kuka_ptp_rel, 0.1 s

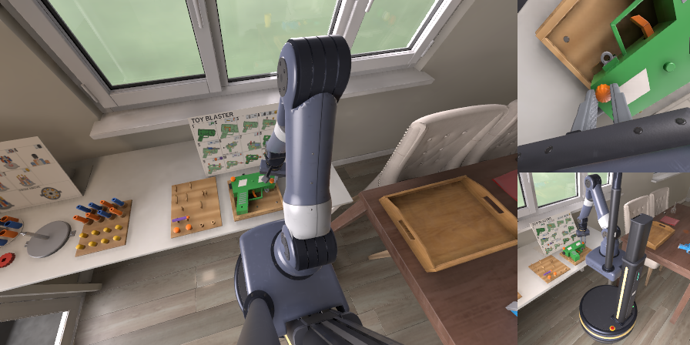R joints 2 38 117 0 25 -160, 379 -12 825, 1 0 -100, 37 93 0, 21. Torso joints 508. Base. Head -13 58. Camera 8 138 1519, 52 -12 -85, -23 -97 0

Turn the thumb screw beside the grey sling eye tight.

PTP_REL {A1 -0.10, A2 -0.02, A3 0.06, A4 -0.18, A5 -0.02, A6 12.76}
GRIP(11.8)
